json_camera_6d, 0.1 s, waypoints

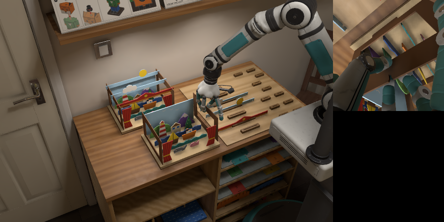R 182 -13 1606, -7 79 61, -90 22 -38, 1, tips 0 -5 145, 90 -29 145, 5 8 148, -5 9 148, -90 -29 145. Base. Camera 1213, -3 -75 -66
{"arm": {"position": [0.182, -0.013, 1.606], "rotation": [0.437, 0.578, -0.689, -0.897, 0.220, -0.384], "gripper": 0.001, "thumb": [0.000, -0.005, 0.145], "index": [0.090, -0.029, 0.145], "middle": [0.005, 0.008, 0.148], "ring": [-0.005, 0.009, 0.148], "little": [-0.090, -0.029, 0.145]}, "base": [0.000, 0.000, 0.000]}

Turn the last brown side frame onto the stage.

{"arm": {"position": [0.184, -0.016, 1.604], "rotation": [0.437, 0.578, -0.689, -0.897, 0.220, -0.384], "gripper": 0.000, "thumb": [0.000, 0.006, 0.138], "index": [0.089, -0.029, 0.145], "middle": [0.002, -0.002, 0.142], "ring": [-0.004, -0.001, 0.144], "little": [-0.090, -0.029, 0.145]}, "base": [0.000, 0.000, 0.000]}
